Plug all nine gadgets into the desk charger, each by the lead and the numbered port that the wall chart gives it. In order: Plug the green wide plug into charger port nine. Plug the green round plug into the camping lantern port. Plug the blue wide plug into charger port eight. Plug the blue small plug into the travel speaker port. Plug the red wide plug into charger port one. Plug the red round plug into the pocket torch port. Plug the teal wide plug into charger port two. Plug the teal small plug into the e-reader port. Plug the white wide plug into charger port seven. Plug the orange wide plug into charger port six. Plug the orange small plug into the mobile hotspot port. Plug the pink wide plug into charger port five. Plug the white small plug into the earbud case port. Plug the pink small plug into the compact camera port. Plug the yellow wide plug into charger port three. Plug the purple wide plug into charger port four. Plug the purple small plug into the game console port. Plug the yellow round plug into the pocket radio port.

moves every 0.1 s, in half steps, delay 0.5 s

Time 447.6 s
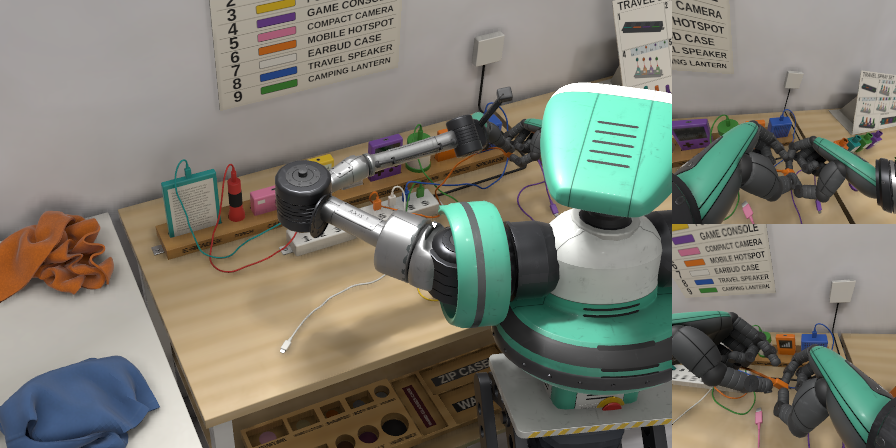C541 R590791628436574481472500596000t518536606i520554607m506545563r490543556l478542551e703767575 L588779627571567522535493407012t515472624i515434625m507457575r490459566l479461559e488748550

hold
hold
Lm499499500
hold
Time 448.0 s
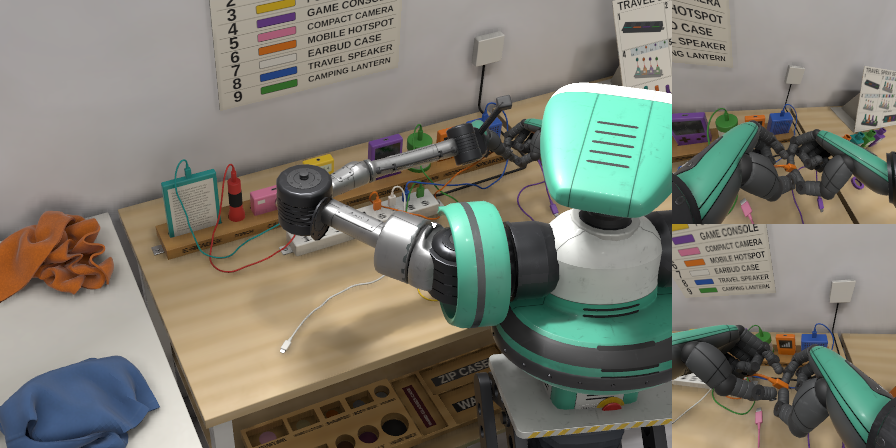C541 R590791628436574481472500596000t517536606i520554607m506545563r490543556l478542551e703767575 L588783628571566522536493407012t515472624i515434625m507457574r490459566l479461559e488750551

hold
L503502497503494500500t500498500i500501500m500500501
L503504497507490499500t500495500i500504500
L504502496506492497500t500495500
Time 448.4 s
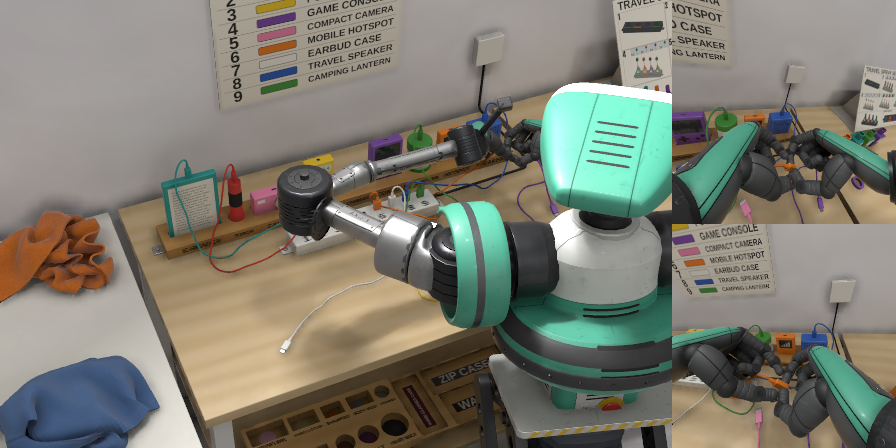C541 R590791628436574481472500596000t517536606i520554607m506545563r490543556l478542551e703767575 L589784628571566522536493407012t515472624i515434625m507457574r490459566l479461559e488751551

Lt500495500i500504500
Rt503507497i501490493 L501502499t500494500i500505500
Lt500494500i500505500
Lt500493500i501506500
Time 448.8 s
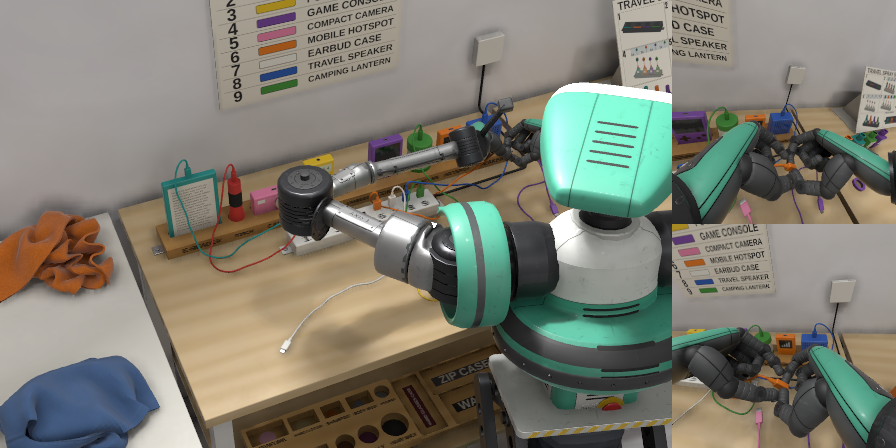C541 R590791628436574481472500596000t517536606i520554607m506545563r490543556l478542551e703767575 L589784627571566525538494408011t515471624i515435625m506456574r490459566l479461559e489751551

Lt500492499i501507499
Lt500491499i501508500
Lt500490499i501507500
Lt500492498i501505498
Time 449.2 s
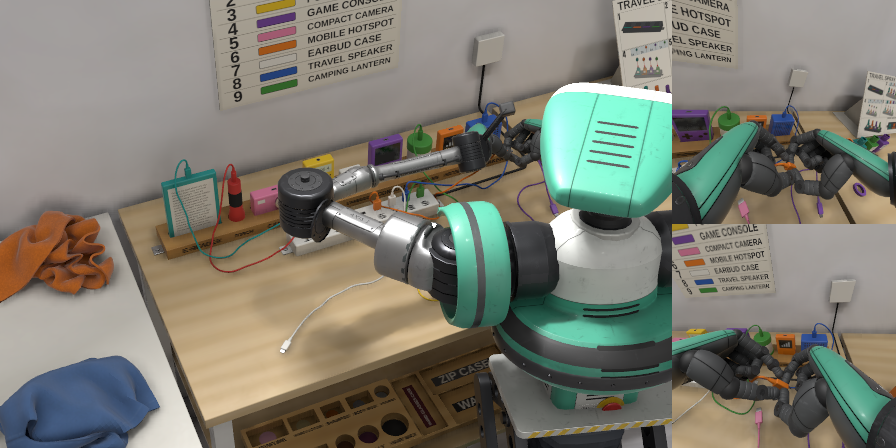C541 R590791628436574481472500596000t517536606i520554607m506545563r490543556l478542551e703767575 L589784627571565528540496409005t515467625i515438626m506456574r490459566l479461559e489752551

Lt501486496i502511496m500500498r500500499l500500499
Lt501482495i502515495m500500497r500500497l500500497
Rt502506498i501493495 Lm500500497
Rt501502499i500497498 Lm500500497r500500497l501500497
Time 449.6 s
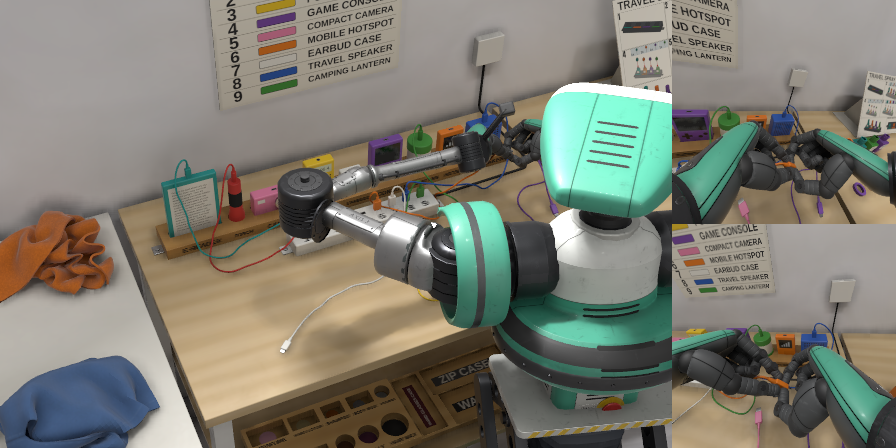C541 R590791628436574481472500596000t517536606i520554607m506545563r490543556l478542551e703767575 L589784627571565528540496409000t515463626i516443627m506456574r490459566l479461559e489752551

Rt501500500i499500500 Lt501480494m500500497r500500497l501499498
Rt501499500i500502500
Rt501498500i500502500 Lm500500497r500500497l500500498
Rt501497501i500503500
